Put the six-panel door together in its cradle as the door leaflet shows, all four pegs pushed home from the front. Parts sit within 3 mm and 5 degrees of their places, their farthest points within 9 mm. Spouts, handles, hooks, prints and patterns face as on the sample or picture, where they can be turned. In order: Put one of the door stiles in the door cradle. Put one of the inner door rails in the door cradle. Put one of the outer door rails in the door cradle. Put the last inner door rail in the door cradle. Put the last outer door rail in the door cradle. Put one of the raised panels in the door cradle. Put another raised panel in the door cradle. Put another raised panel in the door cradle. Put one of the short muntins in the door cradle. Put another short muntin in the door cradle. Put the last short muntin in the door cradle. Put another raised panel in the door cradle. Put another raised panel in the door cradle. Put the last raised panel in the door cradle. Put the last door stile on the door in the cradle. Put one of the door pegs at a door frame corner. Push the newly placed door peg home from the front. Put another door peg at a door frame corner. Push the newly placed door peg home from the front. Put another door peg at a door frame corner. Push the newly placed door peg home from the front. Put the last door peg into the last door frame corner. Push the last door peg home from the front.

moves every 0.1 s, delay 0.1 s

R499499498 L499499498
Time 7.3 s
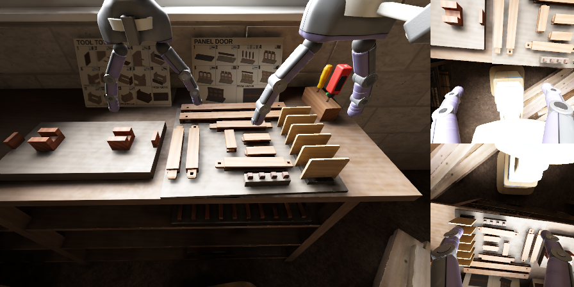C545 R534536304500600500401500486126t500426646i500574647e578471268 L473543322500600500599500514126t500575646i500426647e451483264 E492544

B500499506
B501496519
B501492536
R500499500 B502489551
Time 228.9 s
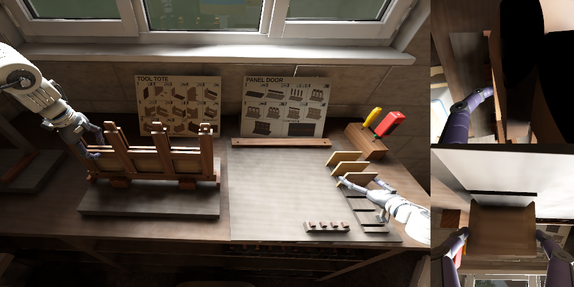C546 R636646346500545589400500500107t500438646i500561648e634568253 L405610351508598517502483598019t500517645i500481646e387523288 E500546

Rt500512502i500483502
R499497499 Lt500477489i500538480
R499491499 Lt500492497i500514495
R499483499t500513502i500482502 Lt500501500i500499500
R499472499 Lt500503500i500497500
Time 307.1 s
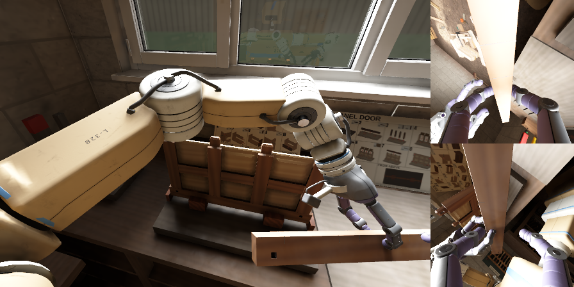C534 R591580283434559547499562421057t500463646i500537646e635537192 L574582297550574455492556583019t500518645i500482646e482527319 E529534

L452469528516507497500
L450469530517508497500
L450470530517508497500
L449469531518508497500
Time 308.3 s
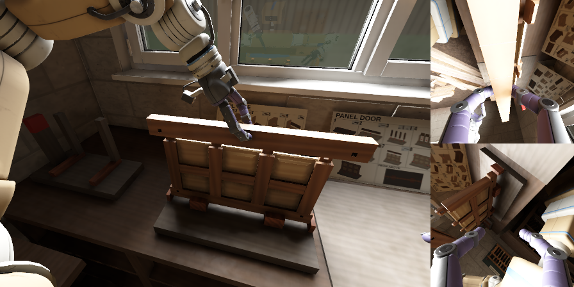C534 R592580283434559547499562421057t500463646i500537646e636537192 L518549336555584498524487596019t500518645i500482646e426500321 E529534

L503504534
L504509520
L501511506501499500500
L498507500
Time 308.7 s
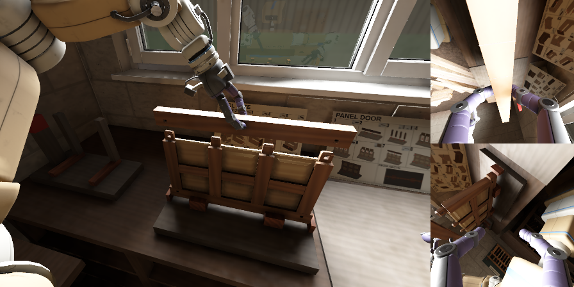C535 R592580283434559547499562421057t500463646i500537646e635537192 L517551351555583500525483595019t500518645i500482646e429501322 E529534

L498500499
hold
hold
hold
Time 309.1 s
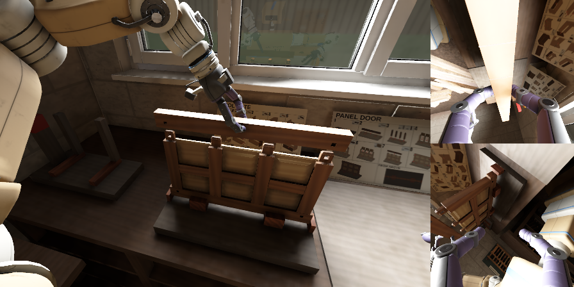C534 R592580283434559547499562421057t500463646i500537646e635537192 L517552351556583501525483595019t500518645i500482646e429503323 E529534

hold
L500498498
hold
hold
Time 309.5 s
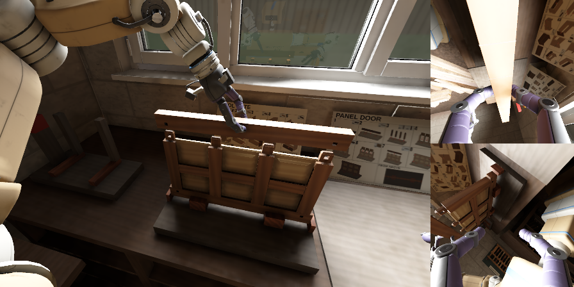C534 R592580283434559547499562421057t500463646i500537646e635537192 L518552351556583501525483595019t500518645i500482646e429503323 E529534

hold
L498502500499500500500
L497506501497501500500
L497508501497501500500
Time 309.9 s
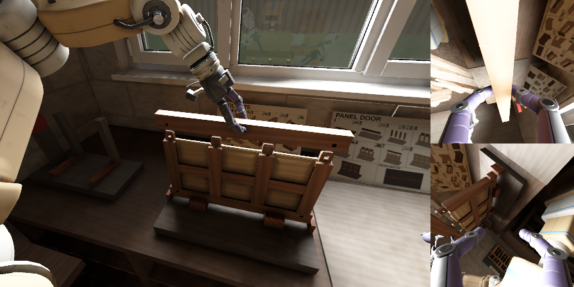C534 R592580283434559547499562421057t500463646i500537646e635537192 L518554351555583500525484595019t500518645i500482646e429503323 E529534

L497507500
L498506499
L498504498
L498502499
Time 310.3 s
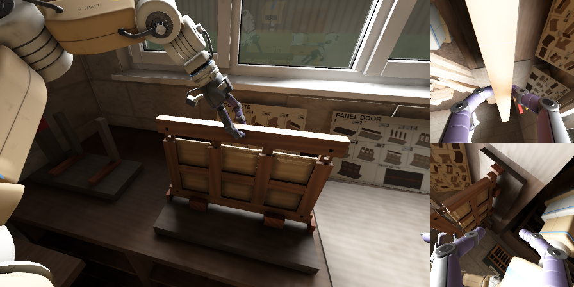C534 R592580283434559547499562421057t500463646i500537646e635537192 L517557351555583497526486596019t500518645i500482646e429505324 E529534

L498502499
hold
L499502500
hold
hold
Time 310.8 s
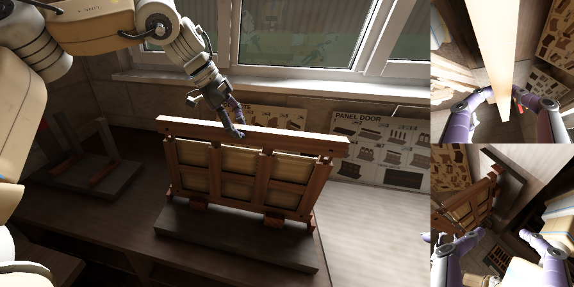C534 R592580283434559547499562421057t500463646i500537646e635537192 L517557352556583498526486596019t500518645i500482646e429506325 E529534

L498503499
L498505499
L498508499
L499508500e502501501
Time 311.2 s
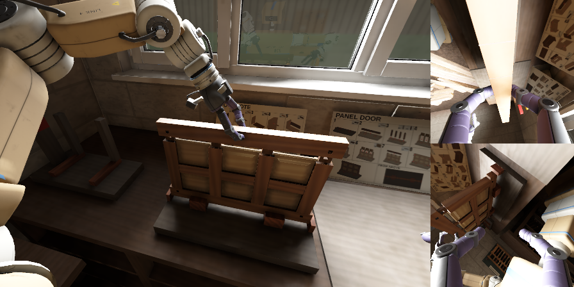C534 R592580283434559547499562421057t500463646i500537646e635537192 L517559352555583497526486596019t500518645i500482646e429506325 E529534

L498509499
L498510499
L499511499
L499510500
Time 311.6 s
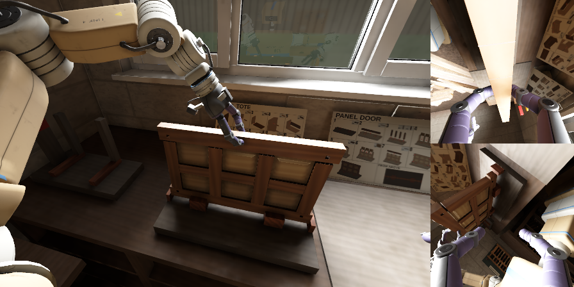C534 R592580283434559547499562421057t500463646i500537646e635537192 L517563352556583497526486596019t500518645i500482646e428507326 E529534

L499507500
L499507499
L499507499
hold
L499503500
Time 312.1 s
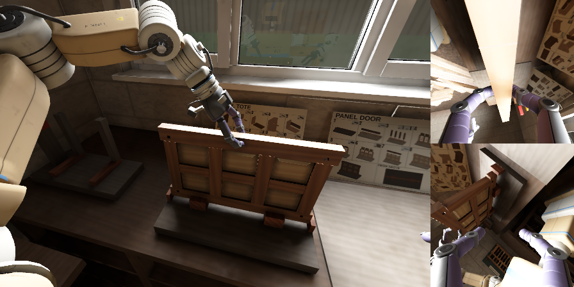C534 R592580283434559547499562421057t500463646i500537646e636537193 L517564352556583498526486596019t500518645i500482646e428508327 E529534

L498500500
L499500499
L499500499500500500500
R498498499
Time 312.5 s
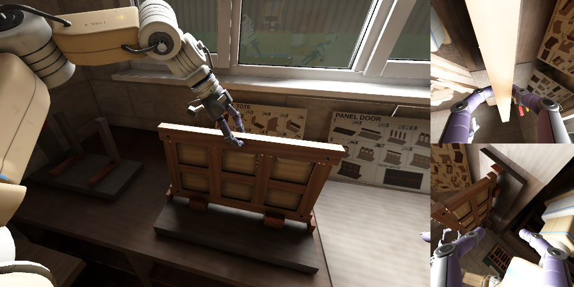C534 R592580283434559547499562421057t500463646i500537646e635537193 L517564352555583497526486596019t500518645i500482646e428508326 E529534

hold
E499500
E486501
E462503
E431505
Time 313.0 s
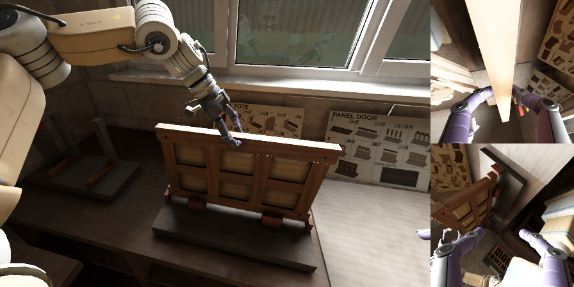C534 R591580284434559546500562421057t500463646i500537646e636537194 L516564352556583497524487596019t500518645i500482646e427508325 E528534

E400507
E373509
E356510
E346511
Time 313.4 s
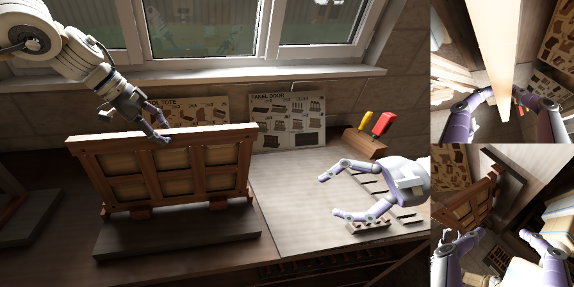C536 R557579319420559512535562429057t500463646i500537646e637537257 L460563346551583522480487597019t500518645i500482646e392507283 E502536

E345511
E355510
E372509
E397507
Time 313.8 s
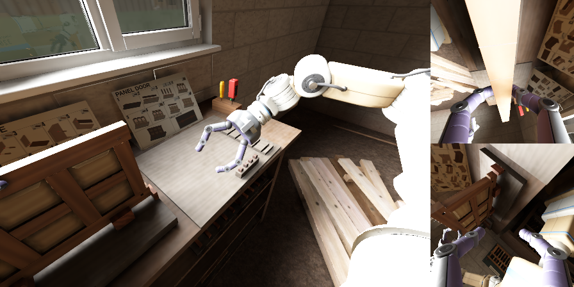C539 R490578335430559460571562466057t500463646i500537646e591536336 L396562297527583549424487564019t500518645i500482646e381506205 E464539

E429505
hold
hold
hold
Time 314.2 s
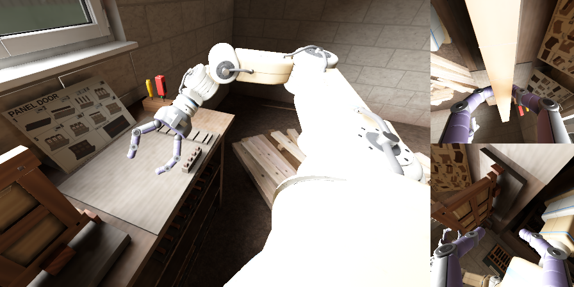C540 R458578327445559441578562489057t500463646i500537646e554535358 L380562263511583555409487538019t500518645i500482646e394506171 E446540

hold
hold
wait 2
R502501504502501498500t500510500i500491500 Lt500481491i500530486
R503505511504502496500t500512500i500488500 Lt500497499i500506499
